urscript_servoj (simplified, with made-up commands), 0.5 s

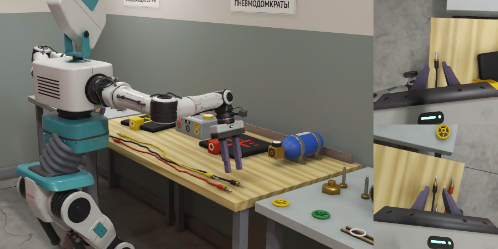R joints 116 96 -118 104 -108 92 -77, 335 -594 66, -2 -26 -97, -100 8 0, 44. L joints 115 66 -124 116 -95 88 -37, 392 381 66, -2 25 -97, 100 7 0, 44. Torso joints 294. Base. Camera -1041 -1822 708, 66 71 -25, 73 -68 0
right: servoj([2.0192, 1.6720, -2.0520, 1.8100, -1.8782, 1.6110, -1.3459])
right: rq_move(167)
left: servoj([1.9995, 1.1443, -2.1563, 2.0311, -1.6566, 1.5295, -0.6539])
left: rq_move(168)
set_torso([0.294])
set_base([0.000, 0.000, 0.0000])

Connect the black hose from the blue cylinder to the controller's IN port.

right: servoj([1.9488, 1.6551, -2.1039, 1.7899, -1.8874, 1.4857, -1.3149])
right: rq_move(183)
left: servoj([1.9200, 1.1384, -2.1835, 2.0511, -1.7575, 1.4436, -0.6944])
left: rq_move(184)
